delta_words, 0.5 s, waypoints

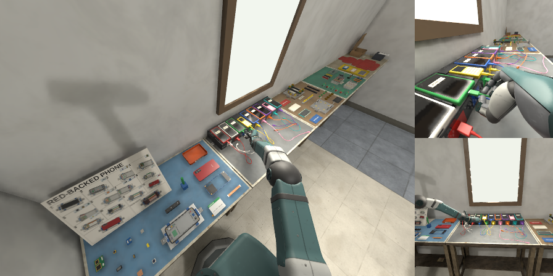R 284 770 680, -43 70 56, 78 -2 63, 0, tips 18 37 106, 19 57 108, 6 44 75. Base. Head 52 50. Camera 825, 0 77 64, 100 0 0

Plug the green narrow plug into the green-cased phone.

R left 2 up 2 away 2 tipnear 1 tipleft 1t500501499i500500500m500501500 B500500500
